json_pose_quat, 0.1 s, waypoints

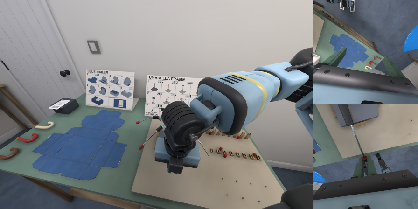R 325 -102 987, -2 0 -100, -38 -93 1, 11. L 370 467 1292, 0 0 -100, 0 100 0, 110. Base. Head -12 36. Camera 186 -18 1355, 79 -17 -58, -21 -98 0
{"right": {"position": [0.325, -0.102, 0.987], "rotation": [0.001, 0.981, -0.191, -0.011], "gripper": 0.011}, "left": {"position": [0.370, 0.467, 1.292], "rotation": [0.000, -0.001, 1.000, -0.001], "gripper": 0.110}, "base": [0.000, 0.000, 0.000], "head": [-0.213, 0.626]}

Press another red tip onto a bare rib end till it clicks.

{"right": {"position": [0.330, -0.104, 0.989], "rotation": [0.001, 0.981, -0.193, -0.010], "gripper": 0.006}, "left": {"position": [0.371, 0.466, 1.291], "rotation": [0.001, 0.001, 1.000, -0.002]}, "base": [0.000, 0.000, -0.001], "head": [-0.209, 0.623]}
